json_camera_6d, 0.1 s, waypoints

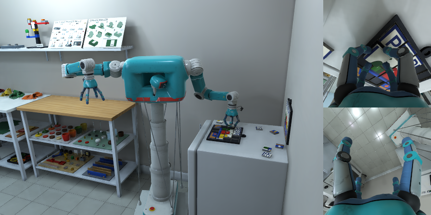R -431 -53 1569, 4 95 31, 99 0 -15, 126, tips 0 -73 123, 72 0 123, 0 72 123, -72 0 123. L 510 127 1850, 4 95 30, 93 8 -36, 40, tips 0 26 123, 26 0 123, 0 -27 123, -27 0 123. Base. Camera 756, -4 -95 -31
{"right": {"position": [-0.431, -0.053, 1.569], "rotation": [0.140, -0.316, 0.938, 0.989, 0.004, -0.146], "gripper": 0.126, "thumb": [0.000, -0.073, 0.123], "index": [0.072, 0.000, 0.123], "middle": [0.000, 0.072, 0.123], "ring": [-0.072, 0.000, 0.123]}, "left": {"position": [0.510, 0.127, 1.850], "rotation": [0.368, -0.297, 0.881, 0.929, 0.077, -0.362], "gripper": 0.040, "thumb": [0.000, 0.026, 0.123], "index": [0.026, 0.000, 0.123], "middle": [0.000, -0.027, 0.123], "ring": [-0.027, 0.000, 0.123]}, "base": [0.000, 0.000, 0.000]}

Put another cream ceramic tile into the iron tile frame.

{"right": {"position": [-0.431, -0.053, 1.569], "rotation": [0.140, -0.316, 0.938, 0.989, 0.004, -0.146], "gripper": 0.126, "thumb": [0.000, -0.073, 0.123], "index": [0.072, 0.000, 0.123], "middle": [0.000, 0.072, 0.123], "ring": [-0.072, 0.000, 0.123]}, "left": {"position": [0.510, 0.129, 1.851], "rotation": [0.369, -0.297, 0.881, 0.929, 0.078, -0.363], "gripper": 0.026, "thumb": [0.000, 0.016, 0.119], "index": [0.010, 0.000, 0.116], "middle": [0.000, -0.013, 0.117], "ring": [-0.011, 0.000, 0.117]}, "base": [0.000, 0.000, 0.000]}
